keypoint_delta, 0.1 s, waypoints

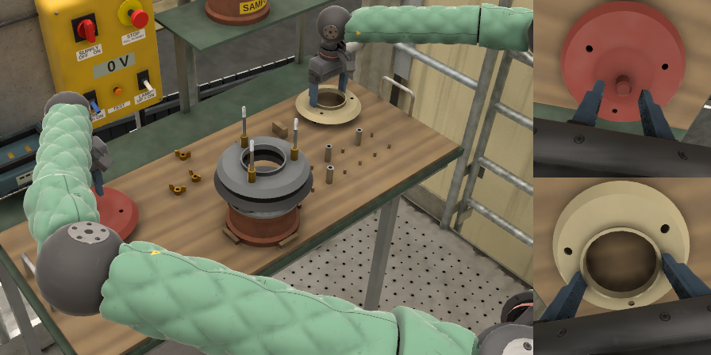R 175 982 1451, 0 100 0, -77 0 -63, 93. L -365 942 1010, 0 100 0, -77 0 -63, 44. Base. Camera 1043, 1 66 75, 100 -1 0

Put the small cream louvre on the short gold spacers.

R498463495492500494507499507 L500500500500499499500499500 B500500499
